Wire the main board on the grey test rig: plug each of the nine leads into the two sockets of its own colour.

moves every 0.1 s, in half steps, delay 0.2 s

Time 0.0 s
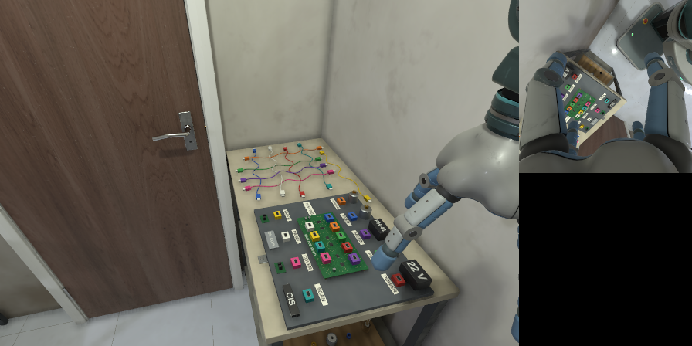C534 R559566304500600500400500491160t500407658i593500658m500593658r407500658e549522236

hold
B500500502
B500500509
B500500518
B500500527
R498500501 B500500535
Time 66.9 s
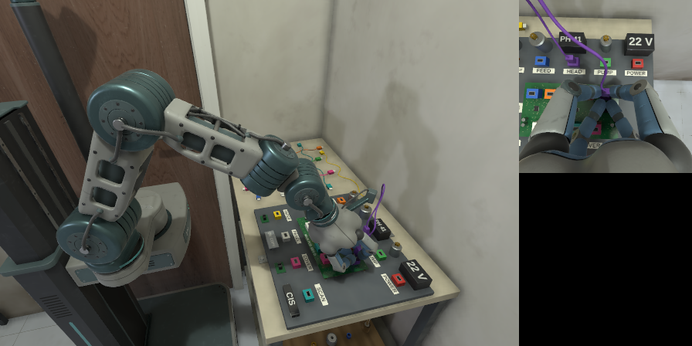C534 R551626353550586512457536417016t500479657i521500657m500514654r489500654e457532344

hold
Rt500505498m500498499r501500499
Rt500506497i490500495m500496498r503500498
Rt500507496i488500494m500495497r505500497
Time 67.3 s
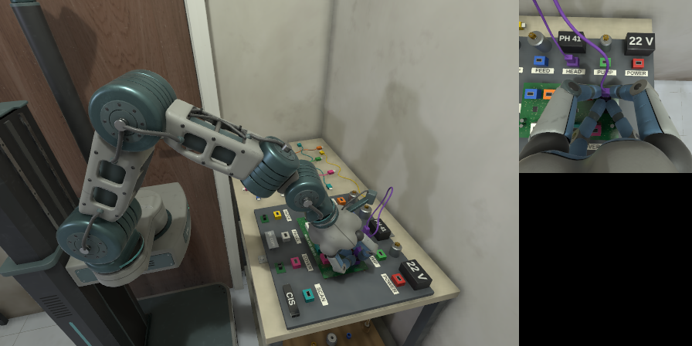C534 R551626353550586512457536417015t500479656i521500656m500514654r489500653e457532344

Rt500508496i486500493m500494496r506500496
Rt500509496i484500492m500493496r507500496
Rt500510495i482500491m500491495r508500495
Rt500510496m500492496r508500496
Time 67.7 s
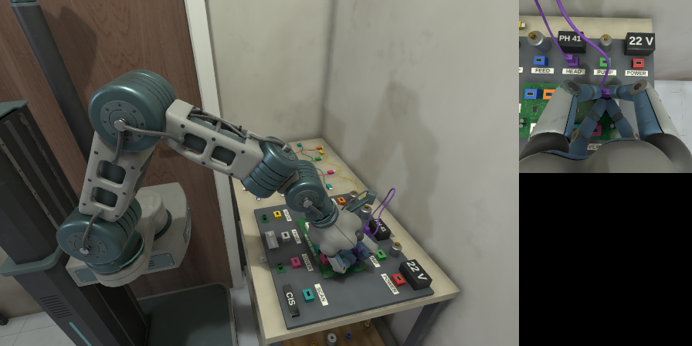C534 R551626353550586512457536417012t500480656i520500656m500512652r491500652e457532344

R498502499t500511495i480500490m500490495r510500495
R496502501499504502500t500512495i479500489m500489494r511500494
R496502501499506502500t500512494m500488493
R496502501500508500500r511500493
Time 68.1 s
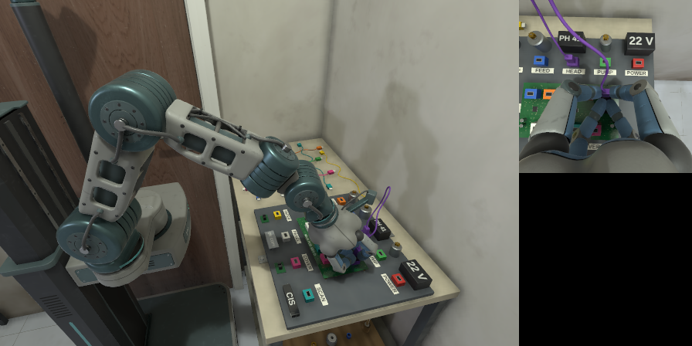C534 R550626353550586511456536418012t500480656i520500656m500511652r492500652e457532344

R494502500500508500500
R492504500500506500500t500512494
R494504500499504502500i479500488
hold
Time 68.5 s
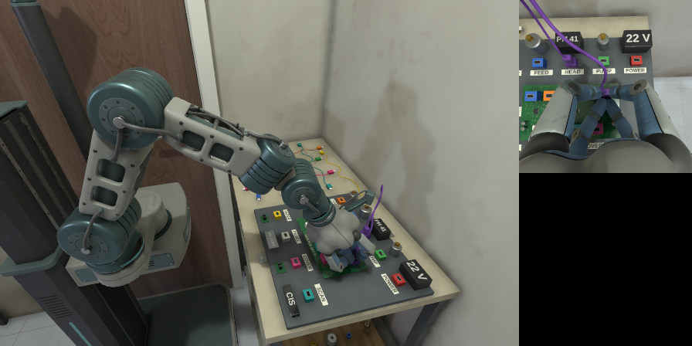C534 R550626353551586509452537420011t500481656i520500656m500511652r492500652e456531345

hold
R496504499
hold
hold
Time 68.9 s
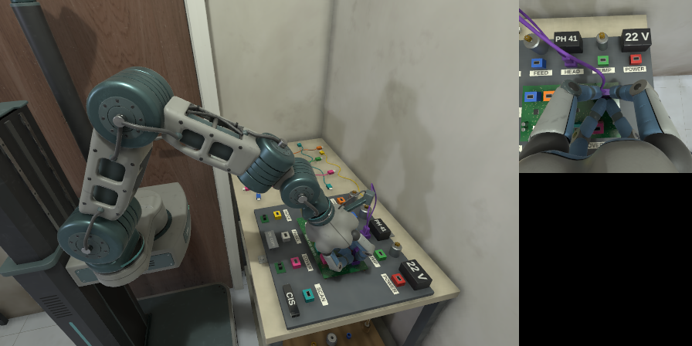C534 R550626353551586508451536421011t500481656i520500656m500511652r492500652e456531345

hold
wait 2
R495506496499492502500
R493506494499484502500
R495506495501482502500
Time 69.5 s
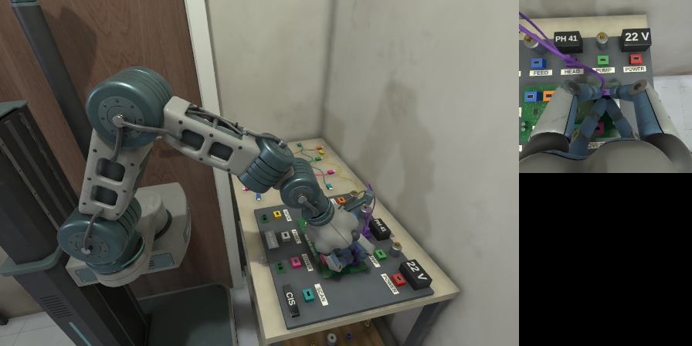C534 R549626353551586508452536420011t500481656i520500656m500511652r492500652e456531345

R497506497501484502500
R496508501499494502500
R495508503499506502500
R495508503499512502500
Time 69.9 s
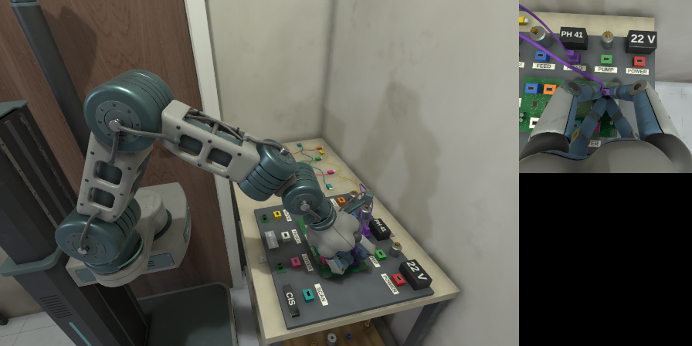C534 R549626352549586514461537416011t500481656i520500656m500511652r492500652e456532343

R496510501499510502500
R496510499499502502500
R496508499499494502500
hold
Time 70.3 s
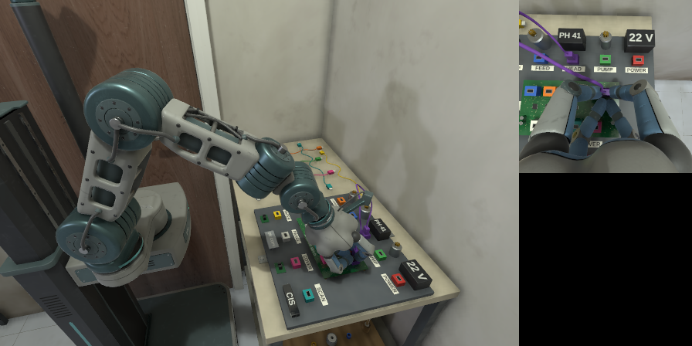C534 R549627353551585511456537418011t500481656i520500656m500511652r492500652e456531344

hold
hold
hold
hold
